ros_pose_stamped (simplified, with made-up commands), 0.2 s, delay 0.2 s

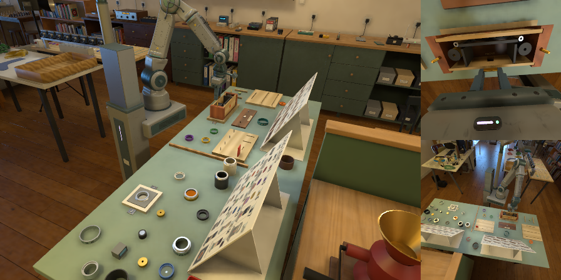R 257 -284 93, -1 7 -100, -98 -20 0, 29. Base. Camera -871 -1046 680, 68 49 -54, 59 -81 2
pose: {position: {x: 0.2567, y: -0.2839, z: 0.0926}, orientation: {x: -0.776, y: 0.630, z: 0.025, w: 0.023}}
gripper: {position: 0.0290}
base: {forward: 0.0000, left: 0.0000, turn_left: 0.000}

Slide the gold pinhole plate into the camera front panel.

pose: {position: {x: 0.2558, y: -0.2841, z: 0.0824}, orientation: {x: -0.775, y: 0.631, z: 0.024, w: 0.022}}
gripper: {position: 0.0004}
